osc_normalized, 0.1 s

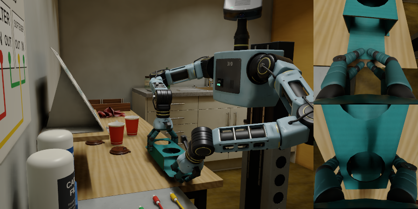R 387 -61 58, 0 0 -100, 100 -2 0, 99, tips 18 -56 131, 19 59 131, -19 59 131, -19 -57 131. L 395 190 31, -2 -67 -74, -100 -3 5, 4, tips 18 10 131, 19 -10 131, -19 -10 131, -19 10 131. Base. Camera 751 1012 415, -30 -94 -15, -95 30 1

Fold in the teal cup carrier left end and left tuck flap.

[0.000, 0.000, 0.000, 0.000, 0.000, 0.000, -0.50, 0.000, 0.000, 0.000, 0.000, 0.000, 0.000, 0.000, 0.000, 0.000, 0.000, 0.000, 0.000, -0.002, -0.011, 0.002, 0.048, -0.016, -0.014, 0.93, 0.000, 0.000, 0.000, 0.000, 0.000, 0.000, 0.000, 0.000, 0.000, 0.000, 0.000, 0.000, 0.000, 0.000, 0.000]
